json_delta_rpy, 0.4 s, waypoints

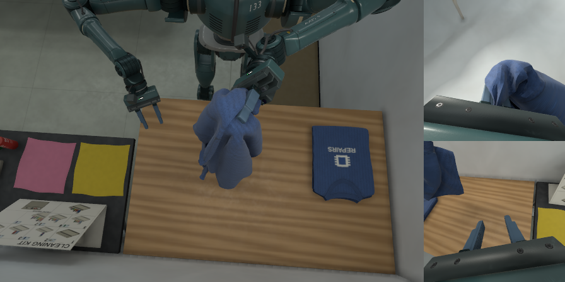R 484 -267 1151, 65 29 -70, 42 -91 1, 45. L 575 9 1547, 89 -34 30, 7 -56 -82, 6. Base. Camera 731 -31 2018, -22 -2 -98, -7 100 -1

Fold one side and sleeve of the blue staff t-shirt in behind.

{"right": {"position": {"x": -0.1, "y": 0.0, "z": 0.0}, "rotation": {"roll": -0.1, "pitch": -0.1, "yaw": 0.1}}, "left": {"position": {"x": -0.3, "y": -0.2, "z": 0.6}, "rotation": {"roll": 0.0, "pitch": -0.2, "yaw": 0.0}, "grip": 0.05}}
